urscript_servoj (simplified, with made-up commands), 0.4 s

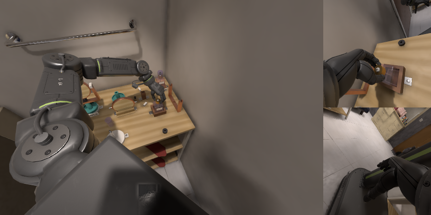R joints -35 42 -32 96 -126 68 36, -6 -240 553, -3 13 -99, -93 35 7, 81, tips 13 -10 103, 18 89 104, 3 90 105, -11 90 102, -24 88 86. L joints 87 70 -108 91 127 -54 -77, 471 321 859, 0 0 -100, -19 98 0, 24, tips 13 -21 104, 20 -58 105, 5 -58 105, -8 -35 47, -18 -34 43. Torso joints 698. Base. Head 35 51. Camera 114 44 1362, 51 36 -78, 57 -82 0
right: servoj([-0.6170, 0.7299, -0.5661, 1.6765, -2.1922, 1.1902, 0.6244])
right: rq_move(0)
right: set_thumb([0.013, -0.010, 0.103])
right: set_index([0.018, 0.089, 0.104])
right: set_middle([0.003, 0.090, 0.105])
right: set_ring([-0.011, 0.090, 0.102])
right: set_little([-0.024, 0.088, 0.086])
left: servoj([1.5121, 1.2222, -1.8823, 1.5839, 2.2211, -0.9458, -1.3444])
left: rq_move(178)
left: set_thumb([0.013, -0.021, 0.104])
left: set_index([0.020, -0.058, 0.105])
left: set_middle([0.005, -0.058, 0.105])
left: set_ring([-0.008, -0.035, 0.047])
left: set_little([-0.018, -0.034, 0.043])
set_torso([0.698])
set_base([0.000, 0.000, 0.0000])
set_head([0.6115, 0.8984])

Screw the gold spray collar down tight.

right: servoj([-0.6087, 0.7214, -0.5695, 1.6579, -2.1922, 1.1873, 0.6151])
left: servoj([1.6066, 1.3630, -2.0218, 1.8842, 1.5958, -0.5449, -0.2387])
left: rq_move(157)
left: set_thumb([0.012, -0.018, 0.104])
left: set_index([0.020, -0.061, 0.105])
left: set_middle([0.005, -0.062, 0.105])
left: set_ring([-0.008, -0.035, 0.048])
set_torso([0.702])
set_base([0.000, 0.000, 0.0002])
set_head([0.6085, 0.8984])
